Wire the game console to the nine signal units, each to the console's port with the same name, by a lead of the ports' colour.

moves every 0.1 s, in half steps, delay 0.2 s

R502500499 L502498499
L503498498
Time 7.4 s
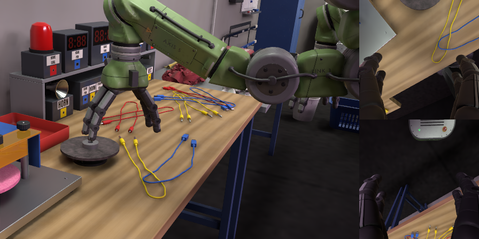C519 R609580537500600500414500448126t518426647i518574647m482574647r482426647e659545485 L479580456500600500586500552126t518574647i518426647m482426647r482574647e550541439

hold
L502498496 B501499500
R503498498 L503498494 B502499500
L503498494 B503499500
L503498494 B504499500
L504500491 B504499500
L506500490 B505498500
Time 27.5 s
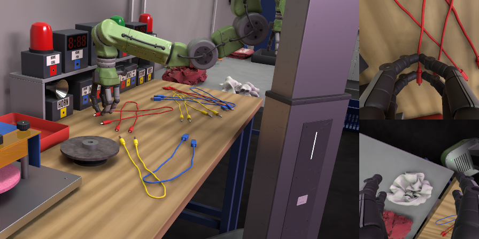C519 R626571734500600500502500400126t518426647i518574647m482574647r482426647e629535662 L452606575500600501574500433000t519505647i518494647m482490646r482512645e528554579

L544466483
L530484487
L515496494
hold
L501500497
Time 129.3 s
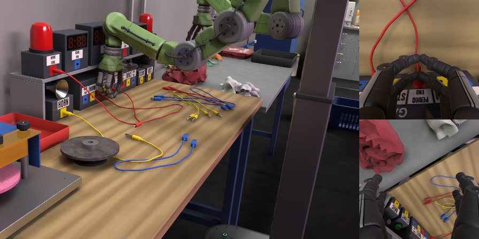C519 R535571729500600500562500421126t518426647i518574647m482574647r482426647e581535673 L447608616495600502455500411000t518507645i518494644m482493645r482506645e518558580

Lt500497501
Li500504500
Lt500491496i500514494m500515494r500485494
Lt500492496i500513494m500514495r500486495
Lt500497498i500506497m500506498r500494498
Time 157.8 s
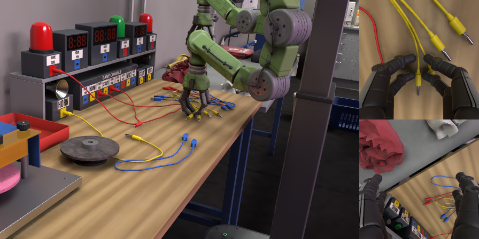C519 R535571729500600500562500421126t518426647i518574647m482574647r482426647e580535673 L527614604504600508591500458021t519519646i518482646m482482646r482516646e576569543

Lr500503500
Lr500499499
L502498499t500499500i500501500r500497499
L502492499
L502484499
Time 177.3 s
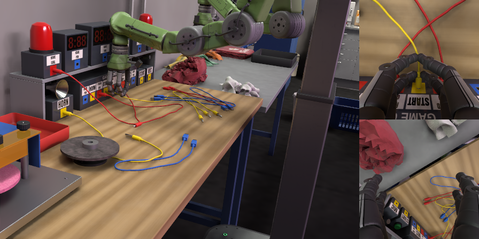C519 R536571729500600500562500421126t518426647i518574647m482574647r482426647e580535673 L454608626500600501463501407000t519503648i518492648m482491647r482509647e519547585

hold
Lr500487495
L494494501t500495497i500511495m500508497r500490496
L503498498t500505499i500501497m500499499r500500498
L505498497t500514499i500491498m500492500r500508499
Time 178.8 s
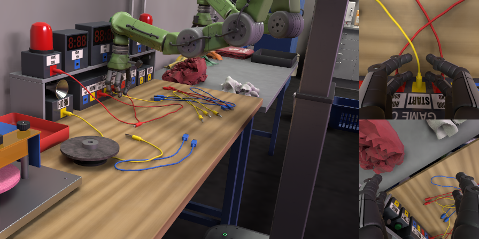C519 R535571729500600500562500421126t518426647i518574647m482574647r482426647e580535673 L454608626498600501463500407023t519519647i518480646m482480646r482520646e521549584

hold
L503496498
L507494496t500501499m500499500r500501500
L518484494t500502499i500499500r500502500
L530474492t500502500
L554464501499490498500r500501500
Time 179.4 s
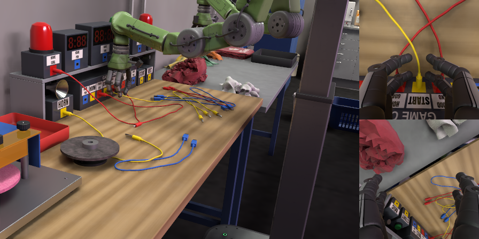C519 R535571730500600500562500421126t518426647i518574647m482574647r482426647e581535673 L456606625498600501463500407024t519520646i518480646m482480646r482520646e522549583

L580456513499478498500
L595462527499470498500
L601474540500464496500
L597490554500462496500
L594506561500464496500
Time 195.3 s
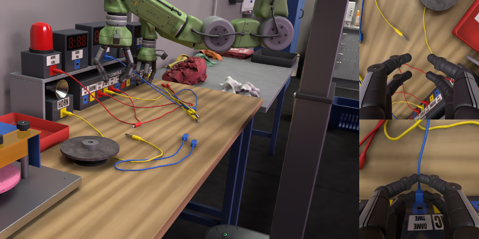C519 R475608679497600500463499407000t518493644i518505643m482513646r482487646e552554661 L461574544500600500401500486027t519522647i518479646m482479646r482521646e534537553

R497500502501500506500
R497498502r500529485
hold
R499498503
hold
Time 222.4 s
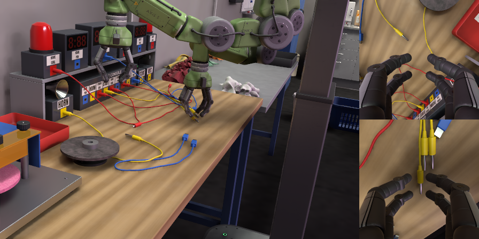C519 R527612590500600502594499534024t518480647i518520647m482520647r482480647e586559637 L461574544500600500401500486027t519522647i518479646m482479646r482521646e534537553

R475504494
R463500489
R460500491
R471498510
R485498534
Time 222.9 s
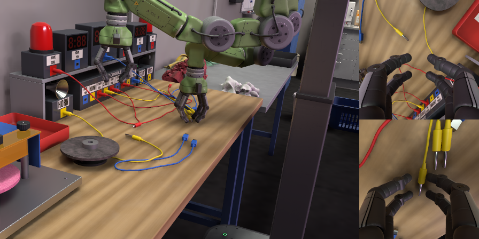C519 R521615588500600502594499534024t518480647i518520647m482520647r482480646e580559633 L461574544500600500401500486027t519522647i518479646m482479646r482521646e534537553

R494500548
R494498548
R494498534501500502500
R496500516
hold
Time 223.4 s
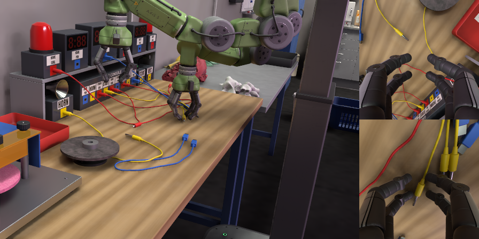C519 R516614597500600501594500534024t518480647i518520647m482520647r482480646e582559637 L461574544499600500401500486027t519522647i518479646m482479646r482521646e534537553

hold
hold
hold
hold
R503498501
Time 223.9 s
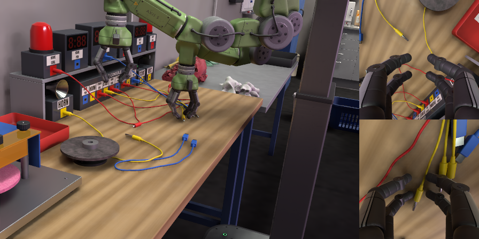C519 R516615598500600502594500534024t518480647i518520647m482520647r482480646e582559637 L461574544500600500401500486027t519522647i518479646m482479646r482521646e534537553

hold
hold
hold
R503500501500502500500
R503500505500510500500
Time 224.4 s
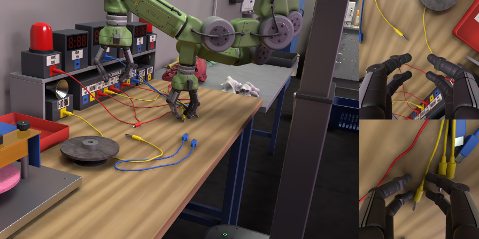C519 R516615598500600502594500534024t518480647i518520647m482520647r482480646e582559637 L461574544500600500401500486027t519522647i518479646m482479646r482521646e534537553

R505498509500520500500t500503500i500497500m500497500r500502500
R505498509500526500500t500505500i500495500m500495500r500505500
R505500509500524500500t500505500i500495500m500495500
R503506505500516500500t500505500i500495500m500495500r500505500
R502510503t500505500i500495500m500495500r500505500
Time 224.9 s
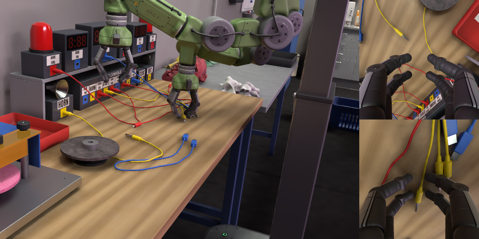C519 R516615599500600502598500519017t518483647i518517647m482517647r482483647e582560638 L461574544500600500401500486027t519522647i518479646m482479646r482521646e534537553

R504512502t500502499i500496499m500496499r500503499
R504512502t500506497i500490496m500489496r500509496
Rt500510496i500484493m500483494r500516494
R501512502t500511496i500483493m500481493r500518493
Ri500487494
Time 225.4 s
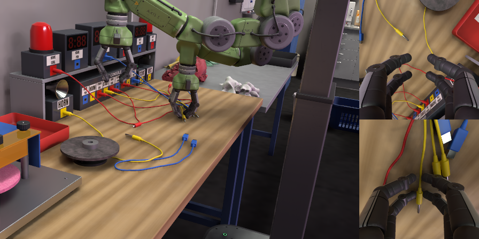C519 R517615599500600501599500515002t518490645i518509645m482513645r482488645e582560638 L461574544499600500401500486027t519522647i518479646m482479646r482521646e533537553

hold
Rt500508496
hold
R504512502
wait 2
R503492510
R502470522503502501500
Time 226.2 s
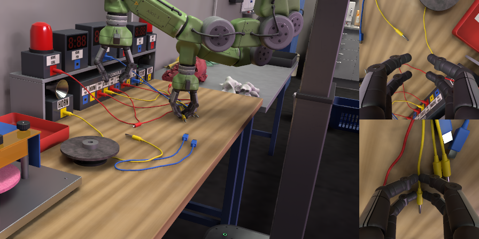C519 R516615599500600501599500515000t518493645i518506645m482512645r482489645e582560638 L461574544500600500401500486027t519522647i518479646m482479646r482521646e533537553

R493450551501514502500m500482492
R491448580500528500500i500487493r500518492
R490458592500548500500
R489472595502566499500
R486482594502574499500
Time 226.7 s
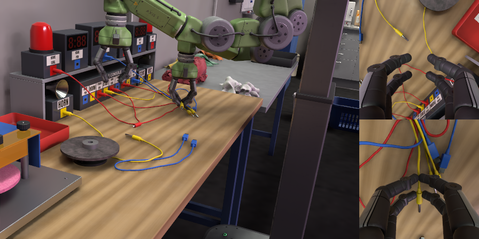C519 R514604617500600501599500487000t518493645i518506645m482511646r482488646e585557643 L461574544500600500401500486027t519522647i518479646m482479646r482521646e534537553

R484488595502574499500
R484494595502574499500
R484496595503572501500
R484498595503572501500
R483502596502572499500
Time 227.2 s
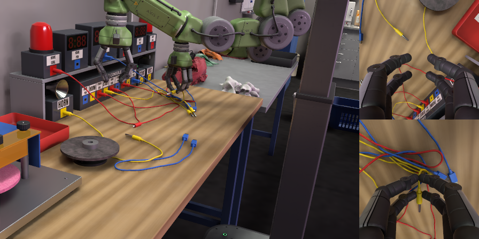C519 R510602640501600500572499431000t518493645i518506645m482511646r482488646e584558647 L461574544500600500401500486027t519522647i518479646m482479646r482521646e534537553

R482506595502574499500
R479506594503574501500
R479508594503572501500
R478510592503572501500
R475512591503572501500
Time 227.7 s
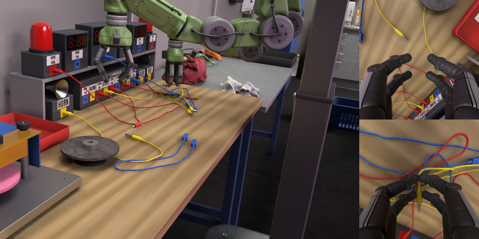C519 R505604666502600500512499401000t518493645i518506645m482511646r482488646e577560653 L461574544500600500401500486027t519522647i518479646m482479646r482521646e534537553

R472514591501568502500
R465520590501546502500
R459524587501520502500
R462522562
R473516532
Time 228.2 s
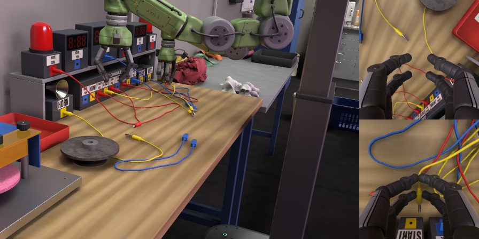C519 R496609691502600499463499407000t518493645i518506645m482511646r482488646e565559663 L461574544499600500401499486027t519522647i518479646m482479646r482521646e534537553

R488508512
R498500501
hold
R502498499500500500500
hold
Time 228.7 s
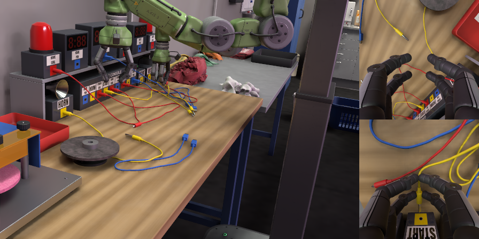C519 R492611695502600499463500407000t518493645i518506645m482511646r482488646e562558665 L461574544500600500401500486027t519522647i518479646m482479646r482521646e534537553

hold
hold
hold
R492502502504498507500
R482504506505496513500
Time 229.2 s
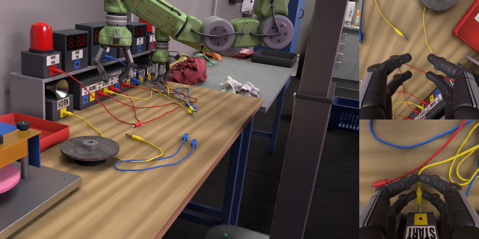C519 R492611695502600499463500407000t518493645i518506645m482511646r482488646e561558665 L461574544500600500401500486027t519522647i518479646m482479646r482521646e534537553

R482502506503498510500
R485500506
R487500505
R487500505
R489498504
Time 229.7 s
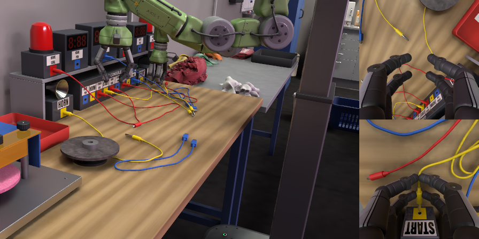C519 R487612697496600502464500407000t518493645i518506645m482511646r482488646e560559666 L461574544500600500401500486027t519522647i518479646m482479646r482521646e534537553

R493500504501500502500
R495498503
R497498502
hold
hold
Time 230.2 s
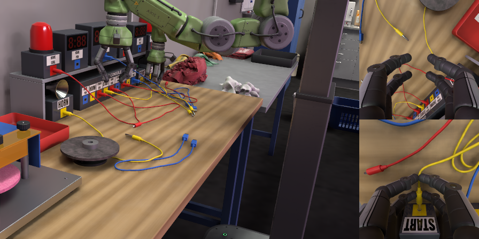C519 R485612698495600502464500407000t518493645i518506645m482511646r482488646e558558666 L461574544499600500401499486027t519522647i518479646m482479646r482521646e534537553

R491500505t500511495i500483491m500479490r500521490
R486500508t500516491i500475485m500471484r500529484
R482498508t500517491m500470483r500530483
R482498508i500474485m500470483r500531483
R478498511i500475485
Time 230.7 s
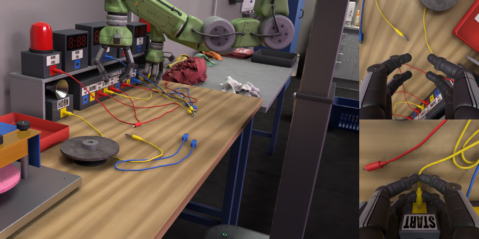C519 R483612698496600502464500407000t519494644i518505644m482511646r482489645e556556667 L462574544499600500401499486027t519522647i518479646m482479646r482521646e534537553

R477500512t500516491
R477498512m500469483
R478498511
R482498508
hold
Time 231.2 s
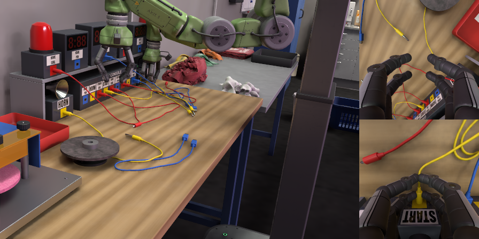C519 R480612700496600501464500407000t519494644i518505644m482511646r482489645e553554669 L462573544499600500401499486027t519522647i518479646m482479646r482521646e533537553

Rt500517491
hold
R485498509
R496498505
R508500498i500475484
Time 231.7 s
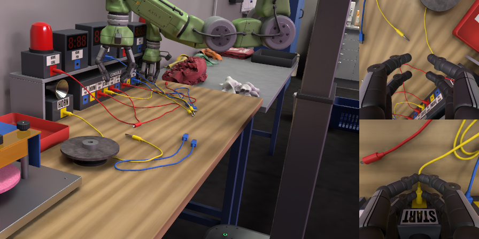C519 R480612700496600501464500407000t519494644i518505644m482511646r482489646e552554669 L462573544499600500401499486027t519522647i518479646m482479646r482521646e534537553

R508500498m500469482
Rm500470483
R504500500t500510494i500483490m500478488r500523488
R502500499t500497500i500500499m500495497r500506497
R504498500t500488502i500513502m500507501r500493501
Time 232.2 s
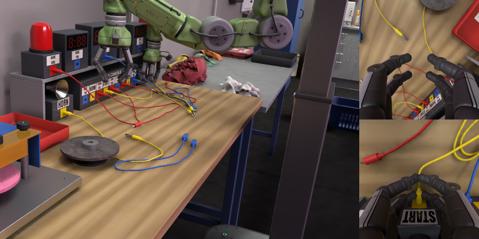C519 R480612699495600502464500407000t519494644i518505644m482511646r482488646e555556668 L461574544500600500401500486027t519522647i518479646m482479646r482521646e534537553

R506496499t500486503i500516503m500509501r500492501
R506500499t500488502i500517503m500510501r500491501
R502502499t500495500i500509501m500506500r500495500
Rt500499500i500502500m500502500r500499500
Rt500501500
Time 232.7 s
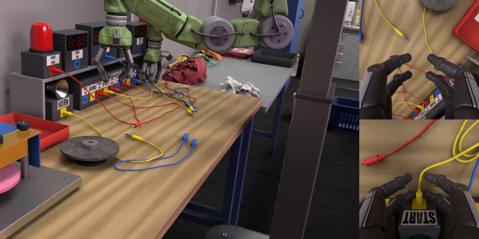C519 R481612699495600502464500407026t519479647i518521647m482520647r482480647e555556668 L461574544500600500401500486027t519522647i518479646m482479646r482521646e534537553

R501498502i500498500m500499500
R499498503
R501496502
R508492498
R519484493500504500500
R528476493500514500500
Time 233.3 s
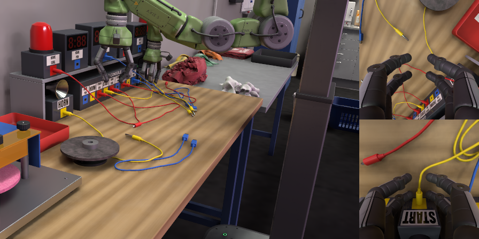C519 R481612699495600502464500407024t519480647i518520647m482520646r482480647e555556668 L461574544500600500401500486027t519522647i518479646m482479646r482521646e534537553

R536470495499540498500
R539468500498564497500
R541470506498576497500
R541474515495578496500
R539482526495580496500
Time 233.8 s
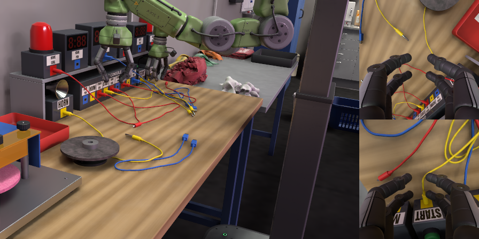C519 R489605698497600503435500424024t519480647i518520647m482520646r482480647e561558666 L461574544500600500401500486027t519522647i518479646m482479646r482521646e534537553

R535492535496578498500
R528508535496574498500
R518520531497568499500
R509528520497544499500
R505526509498522501500
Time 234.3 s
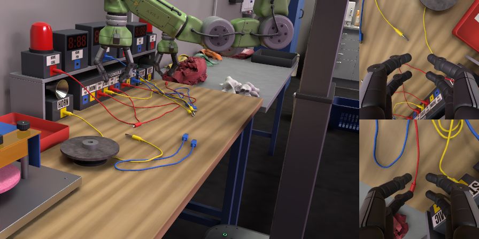C519 R498603706500600499401500487024t519480647i518520647m482520646r482480647e563559670 L461574544500600500401500486027t519522647i518479646m482479646r482521646e534537553

R502514503
hold
hold
R503516505500502500500
R503532510500506500500
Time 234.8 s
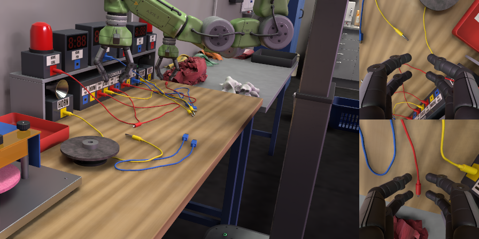C519 R498608708500600499400500503024t519480647i518520647m482520646r482480647e564561670 L461574544500600500401500486027t519522647i518479646m482479646r482521646e534537553

R502532508500506500500
R505522504
R518512494
R531502486500500500500
R547498477
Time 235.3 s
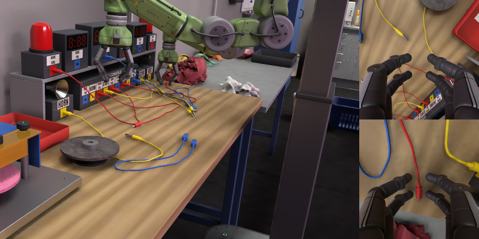C519 R499614709500600498400500506024t519480647i518520647m482520646r482480647e566563670 L461574544500600500401500486027t519522647i518479646m482479646r482521646e534537553

R558498473
R555500475
R544498481
R522488489
R504476500
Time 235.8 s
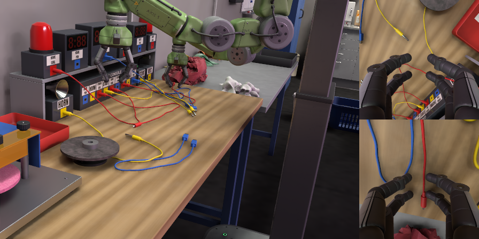C519 R513614702500600499400500506024t519480647i518520647m482520646r482480647e577567663 L461574544500600500401500486027t519522647i518479646m482479646r482521646e534537553

R498466501
R498460501
R500472500
R503488501
hold
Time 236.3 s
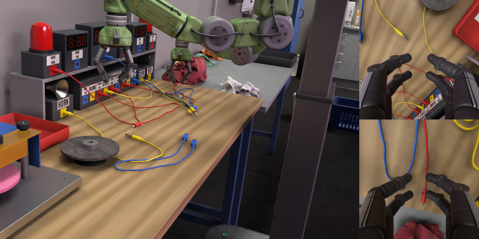C519 R513606702500600498400500506024t519480647i518520647m482520646r482480647e576565664 L461574544500600500401500486027t519522647i518479646m482479646r482521646e534537553

hold
R503480489
R504462475500496500500
R508458451500480500500
R510462431500462500500
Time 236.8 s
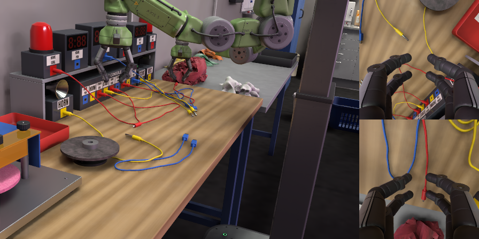C519 R513602700500600499400500505024t519480647i518520647m482520646r482480647e576563663 L461574544500600500401500486027t519522647i518479646m482479646r482521646e534537553

R511470428500442500500
R510480434499426498500
R508486439499420498500
R508488439499420498500
R510492438497420499500
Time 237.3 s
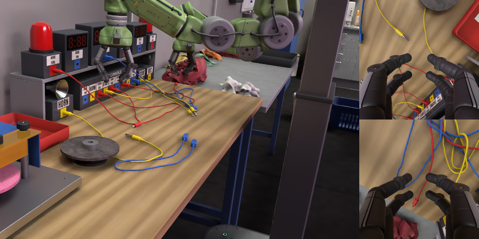C519 R515595684501600499409500458024t519480647i518520647m482520646r482480647e582558656 L461574544500600500401500486027t519522647i518479646m482479646r482521646e534537553

R510494438497420499500
R510494438498418501500
R510494438500420500500
R509498437500420500500
R509500437497420499500
